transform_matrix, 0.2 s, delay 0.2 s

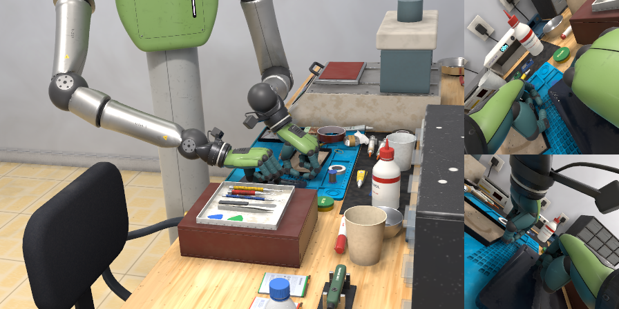R 509 180 20, 23 50 -83, 35 75 55, 0, tips 21 44 80, 17 48 125, 6 44 74, -10 40 66, -22 39 60. L 453 255 1, 0 1 -100, -64 -76 -1, 3, tips 18 -33 107, 18 -58 108, 6 -45 64, -10 -42 58, -22 -41 52. Camera 1789 -110 644, -92 13 -38, 17 98 -7
right matrix: -0.907 0.353 0.231 0.509 0.422 0.754 0.503 0.180 0.003 0.553 -0.833 0.020; gripper: 0.000; thumb: 0.021 0.044 0.080; index: 0.017 0.048 0.125; middle: 0.006 0.044 0.074; ring: -0.010 0.040 0.066; little: -0.022 0.039 0.060
left matrix: 0.764 -0.645 -0.002 0.453 -0.645 -0.764 0.010 0.255 -0.008 -0.006 -1.000 0.001; gripper: 0.003; thumb: 0.018 -0.033 0.107; index: 0.018 -0.058 0.108; middle: 0.006 -0.045 0.064; ring: -0.010 -0.042 0.058; little: -0.022 -0.041 0.052

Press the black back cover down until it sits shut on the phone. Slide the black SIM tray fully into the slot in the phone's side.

right matrix: -0.905 0.357 0.229 0.509 0.425 0.760 0.493 0.179 0.002 0.543 -0.840 0.012; index: 0.016 0.048 0.125
left matrix: 0.764 -0.645 -0.003 0.456 -0.645 -0.764 0.009 0.254 -0.008 -0.005 -1.000 0.001; gripper: 0.000; thumb: 0.018 -0.036 0.105; index: 0.019 -0.056 0.106; ring: -0.011 -0.042 0.057; little: -0.021 -0.041 0.052
